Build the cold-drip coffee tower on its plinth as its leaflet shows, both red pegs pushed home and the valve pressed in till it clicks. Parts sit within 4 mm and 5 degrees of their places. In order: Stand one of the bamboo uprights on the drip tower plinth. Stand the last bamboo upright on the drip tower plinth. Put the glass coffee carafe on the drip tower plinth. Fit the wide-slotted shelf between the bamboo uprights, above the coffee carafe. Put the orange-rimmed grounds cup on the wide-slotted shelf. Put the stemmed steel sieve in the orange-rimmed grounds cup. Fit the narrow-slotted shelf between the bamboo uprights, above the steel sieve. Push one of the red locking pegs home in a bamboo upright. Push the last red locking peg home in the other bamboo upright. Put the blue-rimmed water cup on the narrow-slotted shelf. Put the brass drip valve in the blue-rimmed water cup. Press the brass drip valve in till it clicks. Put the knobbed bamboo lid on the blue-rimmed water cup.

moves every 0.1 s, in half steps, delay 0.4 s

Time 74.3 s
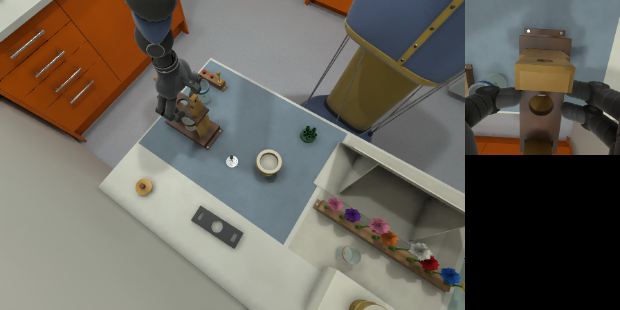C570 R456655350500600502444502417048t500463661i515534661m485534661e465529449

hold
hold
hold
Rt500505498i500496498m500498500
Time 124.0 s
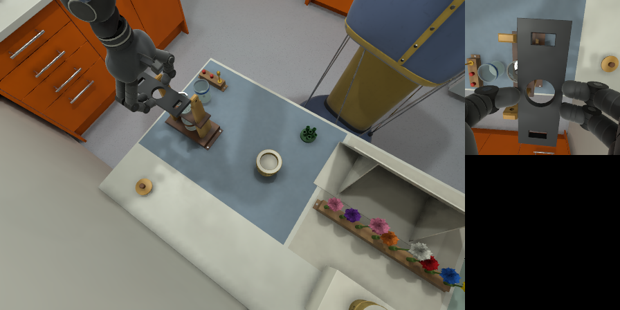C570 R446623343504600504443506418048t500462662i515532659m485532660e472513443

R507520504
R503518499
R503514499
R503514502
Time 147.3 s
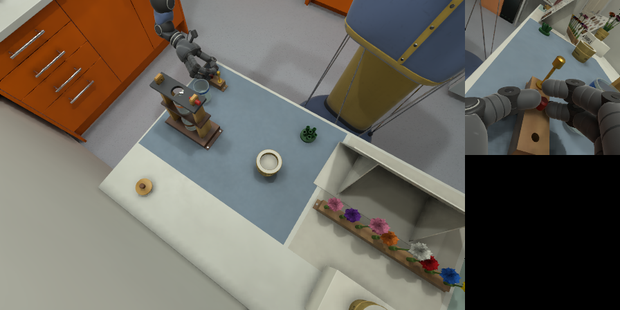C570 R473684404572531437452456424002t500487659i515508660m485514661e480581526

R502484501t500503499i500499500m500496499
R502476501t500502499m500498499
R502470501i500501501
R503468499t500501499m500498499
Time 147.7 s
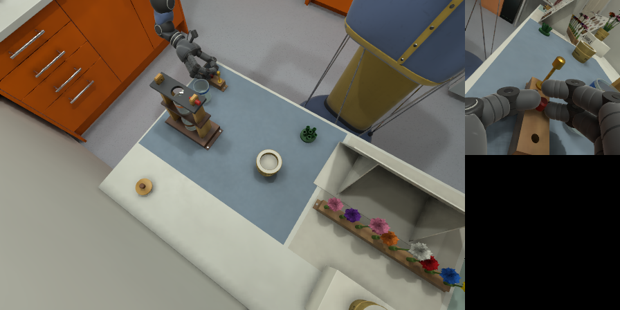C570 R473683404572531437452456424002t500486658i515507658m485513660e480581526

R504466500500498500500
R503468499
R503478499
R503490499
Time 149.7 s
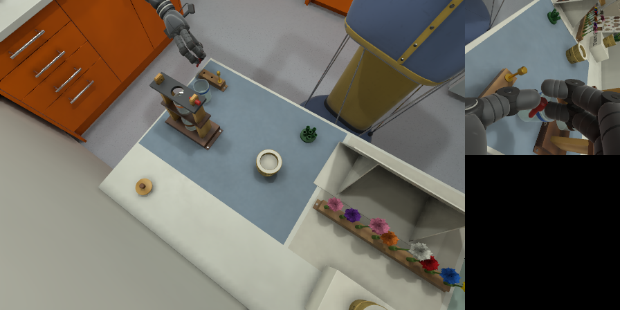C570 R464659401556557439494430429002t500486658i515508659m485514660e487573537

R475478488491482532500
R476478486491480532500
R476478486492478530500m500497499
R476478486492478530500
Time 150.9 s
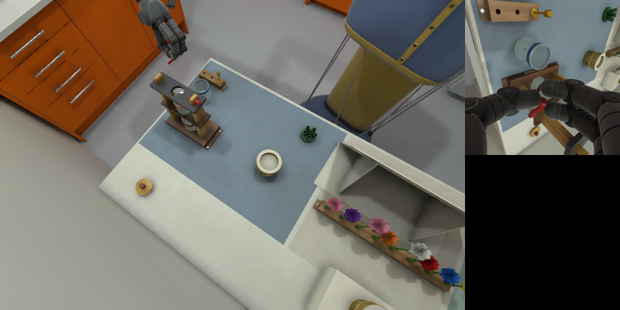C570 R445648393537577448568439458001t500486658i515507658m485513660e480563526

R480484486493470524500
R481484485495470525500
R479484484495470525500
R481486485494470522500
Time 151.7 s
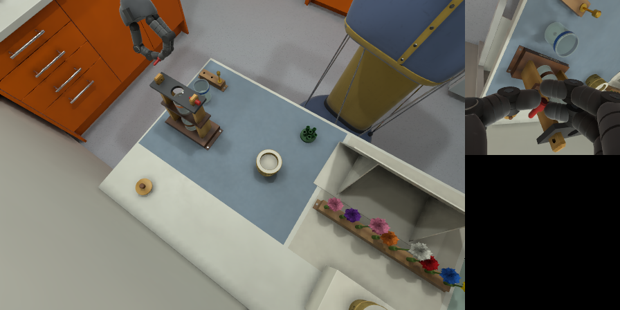C570 R435642387530584455594466499001t500487658i515506658m485513660e475554515

R486486485497468521500e486494464
R486488485498468520500e487490463
R486488483497466517500
R488486484497466517500
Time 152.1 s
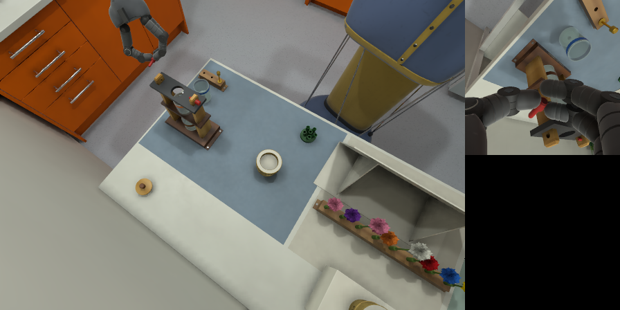C570 R431640384528587459595480523001t500487658i515506658m485513660e473548508

R489486482499466518500
R490488485500466516500
R491488483500464516500
R491488483500464516500
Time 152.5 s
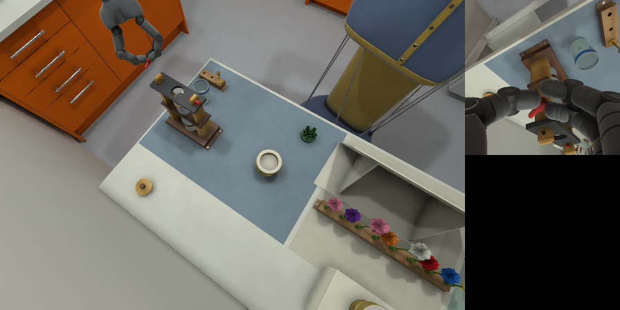C570 R427639381527589464588493546001t500487658i515506658m485513660e470545501

R494490483501466514500
R496490482503466515500
R498490483503464515500e495468447
R501490482504464514500e498466446
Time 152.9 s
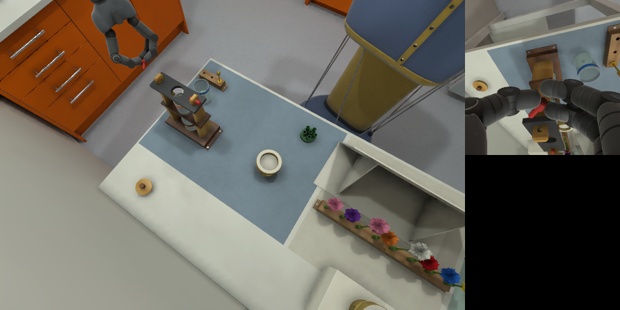C570 R424637378525592470574502568001t500487658i515506658m485513660e469539492

R504490481503464511500e498470446
R505492480505464512500
R507492479505464512500
R512494479506464510500
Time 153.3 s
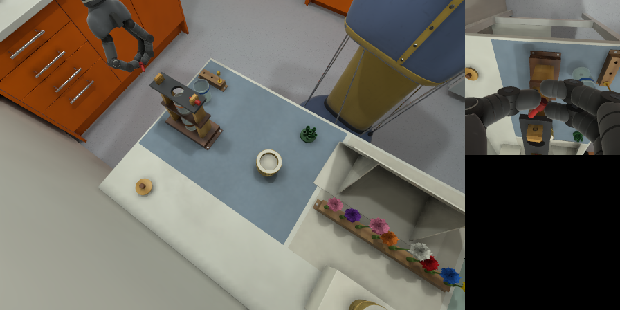C570 R423635375523595478553507584001t500487658i515506658m485513660e468533482

R517494482505466507500
R520496481506470506500
R520496486504476505500m500496499
R515496490503484504500t500503499i500501501m500498500
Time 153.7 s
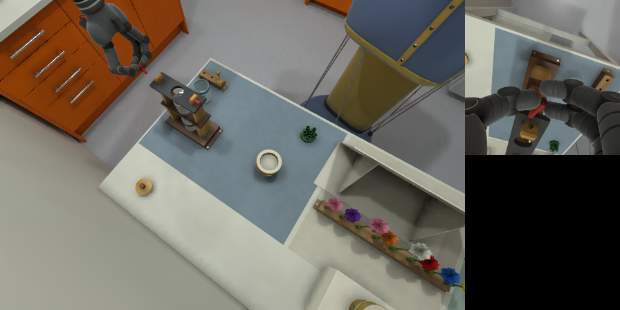C570 R423635371520597487528507596001t500487658i515506658m485513660e468526472

R509496496t500502499
R505498498502498501500
hold
hold
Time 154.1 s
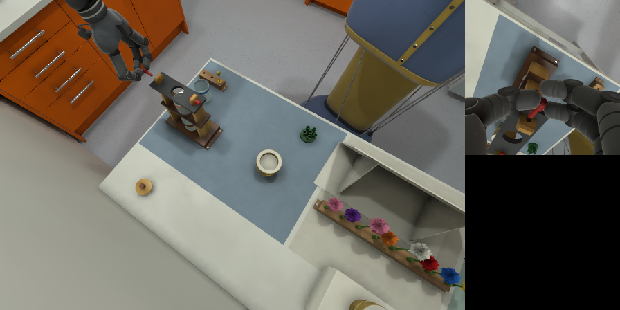C570 R426635368519598493511505599001t500487658i515506659m485513661e468523465

R508502498501500503500
R513506498501498503500
R516504495501498503500
R517500494
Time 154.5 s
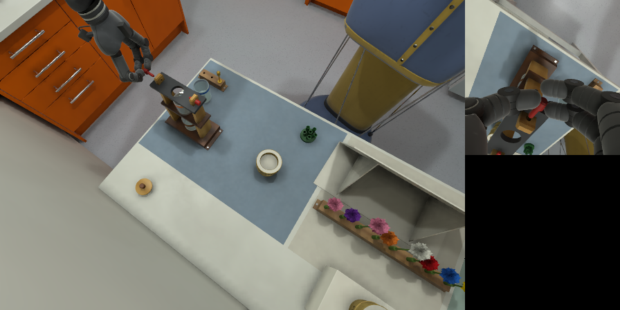C570 R427635368519598494510504599001t500487659i515507659m485514661e468522464

R517496491
R513496493
R511496492
R512498495
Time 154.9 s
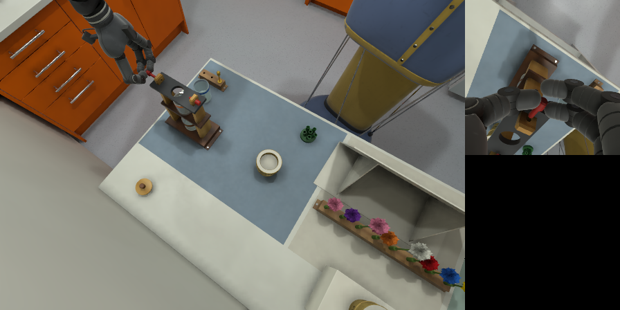C570 R429636367517598495509504600001t500487659i515507659m485514661e468523464

R509498496
hold
hold
hold
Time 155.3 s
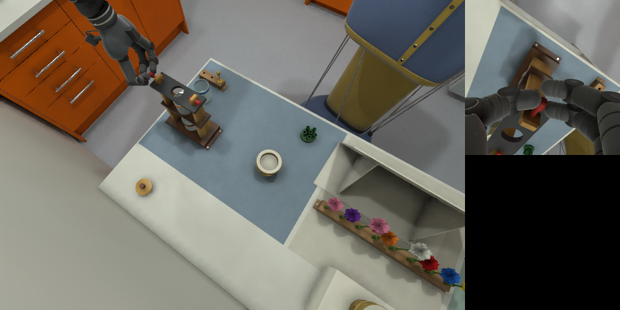C570 R431636365517598495509504600001t500487659i515507659m485514661e468523464

R508496498
R512496495
R513496493e500496488
R513496493
R513496493
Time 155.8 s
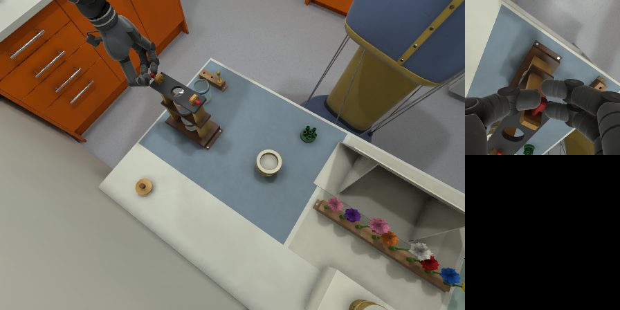C570 R431636365517598495509504600001t500487659i515507659m485514661e468523464

R513496493
R509496496
hold
hold
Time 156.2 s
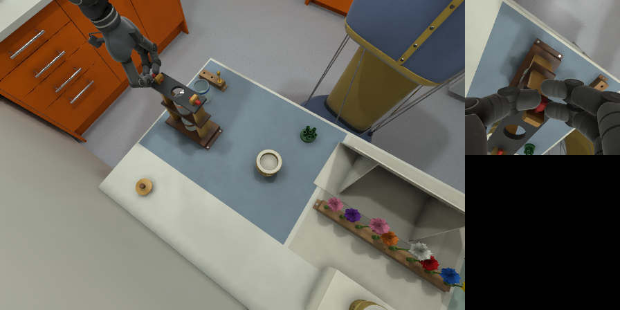C570 R433636364517598495509504600001t500487659i515507659m485514661e469522463

hold
Rt500501500m500499500
Rt500499500i500501500m500501500
Rt500498500i500503500m500502500
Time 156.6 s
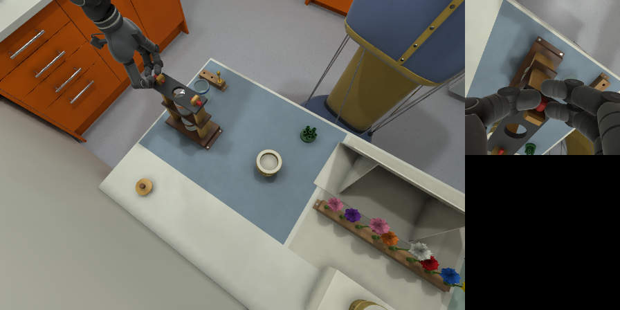C570 R434636363517598495509504600001t500487659i515507659m485514661e469522463

Rt500496500i500504500m500504500
Rt500495500i500505500m500505500
Ri500508500m500503499
Ri500507501m500501499
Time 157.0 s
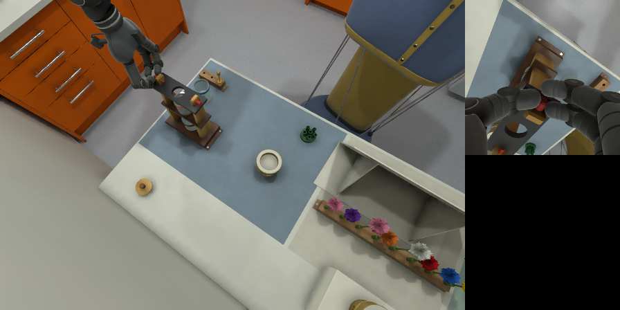C570 R434636363517598495509504600003t500486659i515508659m485515661e469522463

Rm500499499
hold
hold
hold
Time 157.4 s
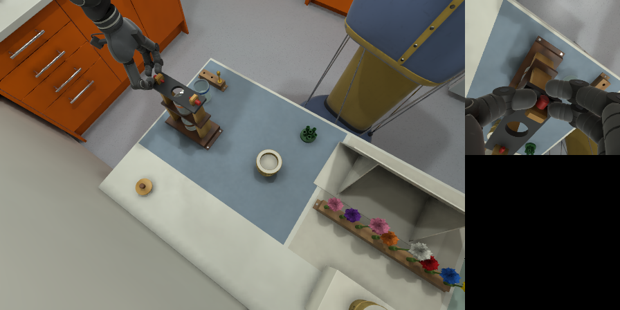C570 R434636363517598495509504600013t500481659i515515659m485518661e469522463

R499496502
R495496504
R491496508
R487498511
R482500504
R482504495
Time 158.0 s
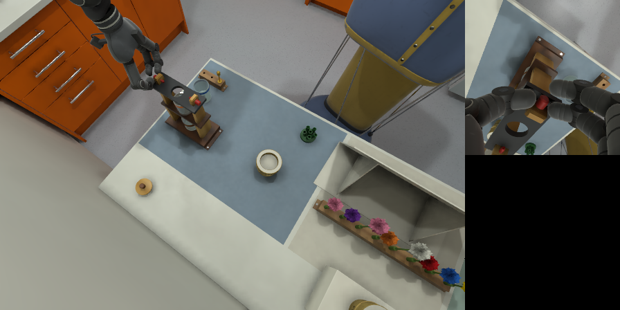C570 R434636363517598495509504600014t500481659i515517660m485518660e469522463

R485508487
R488508484
R495502488
hold
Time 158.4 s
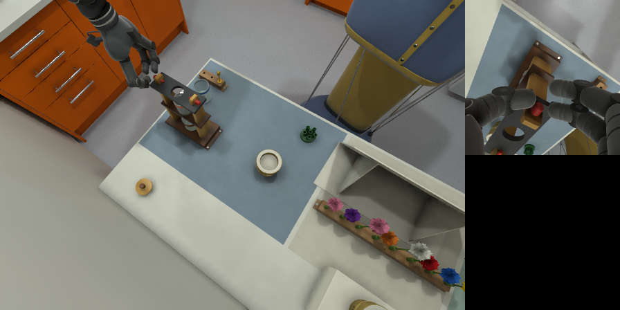C570 R430636364517598495509504600014t500481659i515517660m485518660e468522462

hold
hold
R506496497
R510496494
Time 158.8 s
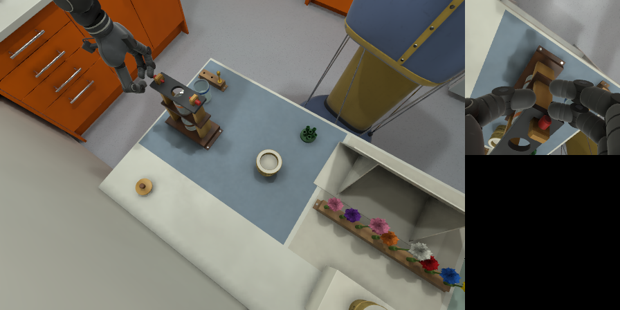C570 R428638362517598495509504600014t500481659i515517660m485518660e468523459

R512496495
R509496496
R506496497
hold
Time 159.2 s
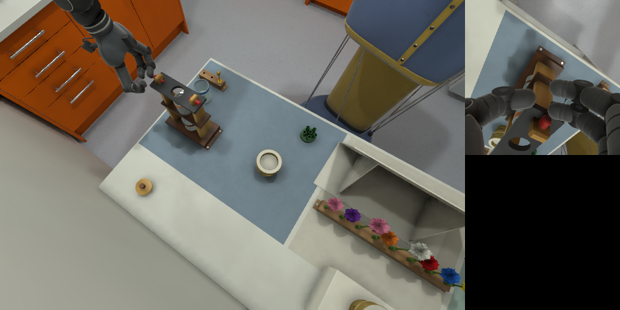C570 R428638362517598495509504600014t500481659i515517660m485518660e468523459

R504498500
hold
hold
hold
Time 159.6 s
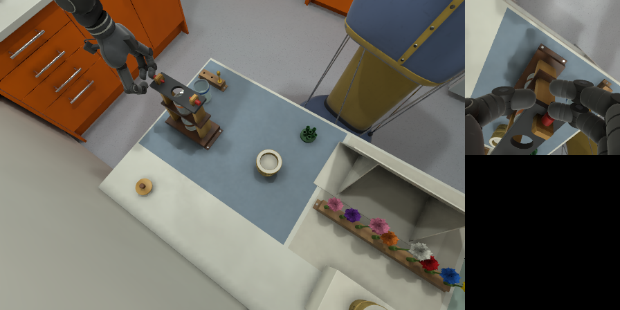C570 R429638361517598495509504600014t500481659i515517660m485518660e468523459

R495496504
R488494509
R484484512
R487472511
R490466510
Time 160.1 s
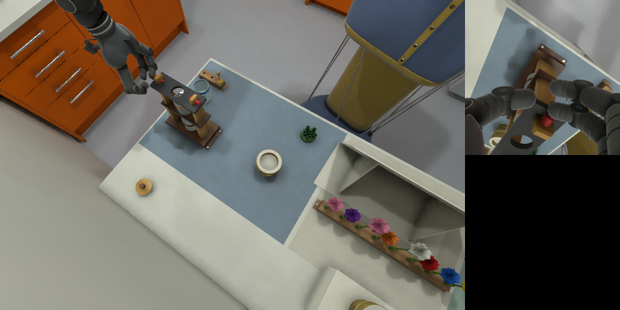C570 R429638361517598495509504600014t500481659i515517660m485518660e468523459

R493468508
R495478504
hold
hold
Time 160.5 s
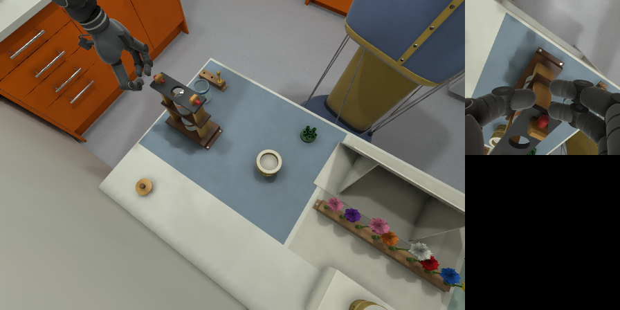C570 R426635363517598495509504600014t500481659i515517660m485518660e468521460

hold
Ri500501500
Rt500492507i500509507m500508507
Rt500470519i500531518m500530518
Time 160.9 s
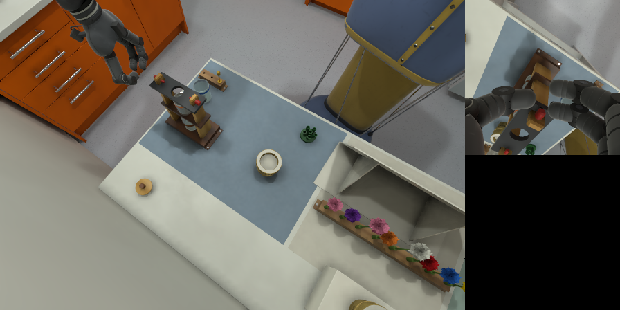C570 R424632364517598495509504600014t500481659i515517660m485518660e469520460

Rt500448521i500550520m500550520
Rt500443511i500558511m500558511
Rt500456500
Rt500475496
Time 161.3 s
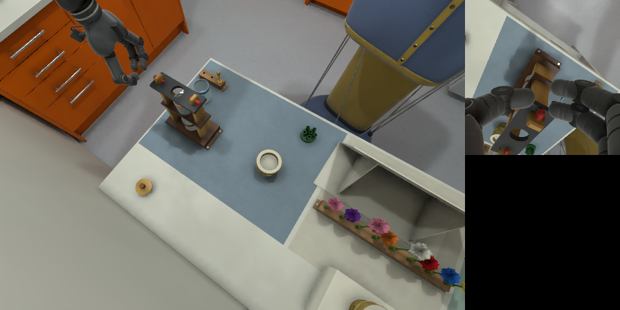C570 R425632364517598495509504600032t500472667i515527668m485527668e469520460

Rt500488497i500512497m500512497
Rm500508498
Rt500503500i500498499m500499499
R503486504499500506500t500512500i500488500m500489500
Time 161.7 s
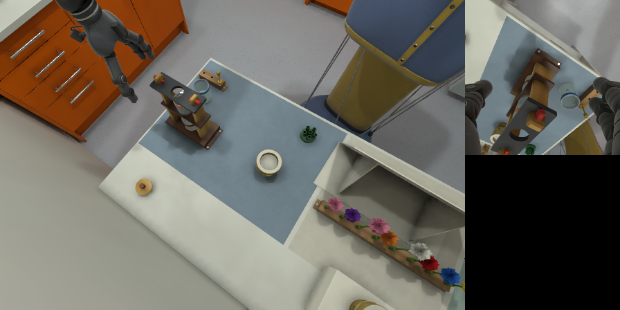C570 R424632364517598495509504600148t500412678i515583680m485583680e469520460

R503472506498500512500
R508462514497500521500t500510499i500489499m500490499e512482544
R518458517495500529500t500508499i500489499m500490499e517478560
R532460520493500533500t500507500i500489500m500489500e519484577
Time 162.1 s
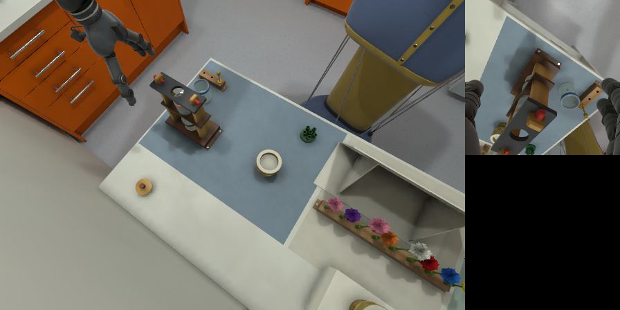C570 R424631364516599495509504600148t500413678i515583679m485584679e469520461

R545466523492498535500t500506500i500488500m500488500e518492581
R560474527493498537500t500507500i500487500m500488500e520496582
R576482532494496536500t500508500i500488500m500488500e519500577
R592496536497496533500t500508500i500488500m500488500e516502562
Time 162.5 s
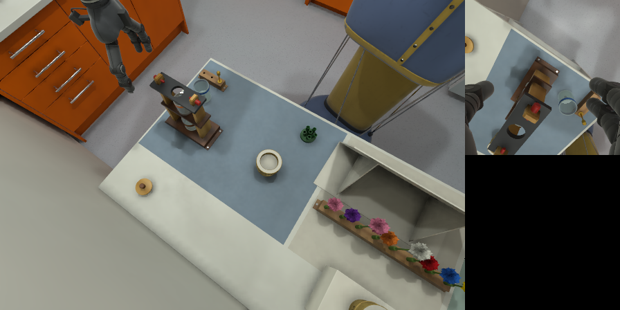C570 R427624368497600491507509599121t500426677i515568678m485570678e473515474

R600510538501494526500t500509500i500495500m500495500e511500541
R599528535505494519500t500509500i500495500m500495500e506498515
R594544532508496514500t500509500m500496500e500496488
R581566527511500513500t500510500
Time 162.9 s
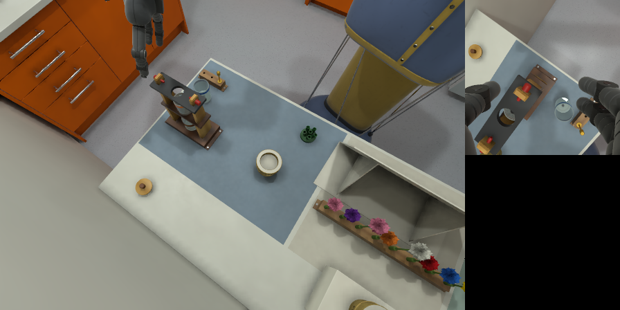C570 R441620374472595487502514599099t500434677i515554678m485556678e477514489

R568582522513500514500t500500499i500497500
R548594516512500511500t500500499i500499500e474512419
R534600510510502510500t500501500i500499500m500499500e470522410
R519596506508502509500t500506500i500497500m500497500e469532416
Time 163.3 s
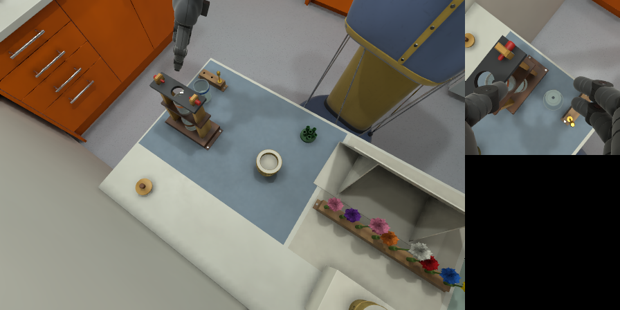C570 R460629380460591490497510599083t500445677i515550678m485550678e478512487

R511584504505500507500t500501500i500500501m500499500e475540431
R505564503503500506500t500504500i500498500m500497500
R503540502t500501500i500502500m500501500
R502518501
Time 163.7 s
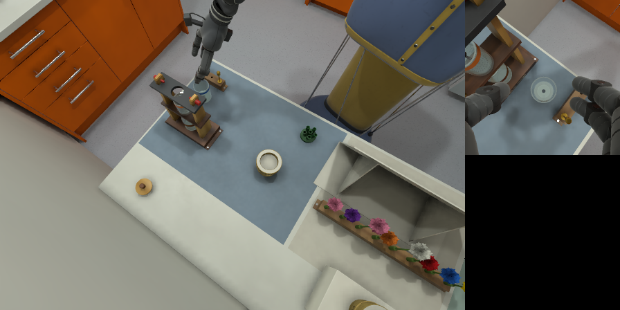C570 R467650383453588497497502600079t500447677i515548678m485549678e472515468

hold
hold
hold
R501512498
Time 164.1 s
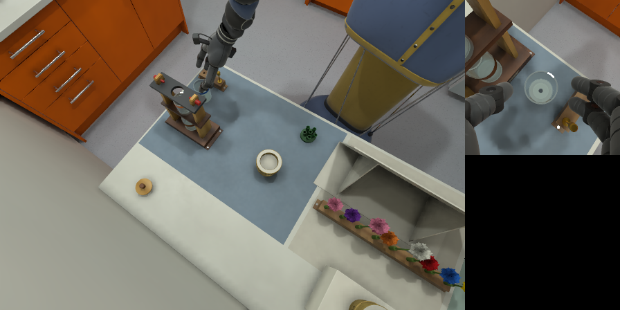C570 R467660384450587499497500600077t500449676i515548678m485548678e469520460

R499526497
R496540495
R493544496e481556496
R494544499e478568511
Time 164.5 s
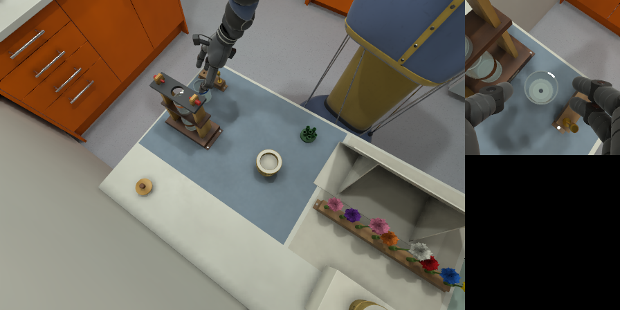C570 R467661383450587498497500600077t500449676i515549678m485549678e468521460

R493538501e482558515
R496528500e489538512
R498518499
R501508498
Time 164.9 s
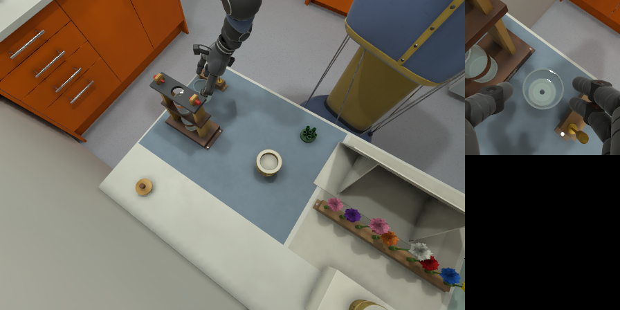C570 R465670383450587499498500600077t500449676i515549678m485549678e465531458

hold
hold
Rt500504500i500496500m500496500
Rt500505500i500495500m500495500
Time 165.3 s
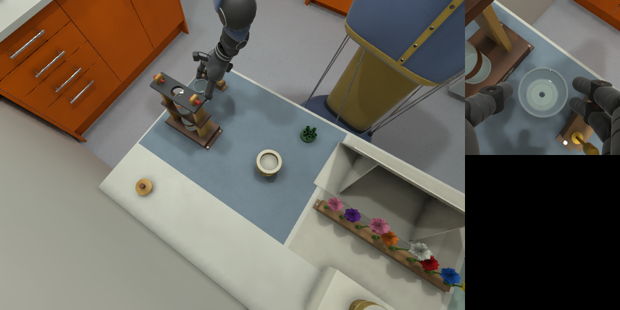C570 R464675383450587499497500600077t500449676i515549678m485549678e463535458

Rt500505500i500495500m500495500
Rt500505500i500495500m500495500
Rt500505500i500495500m500495500
Rt500505500i500495500m500495500
Rt500505500i500495500m500495500
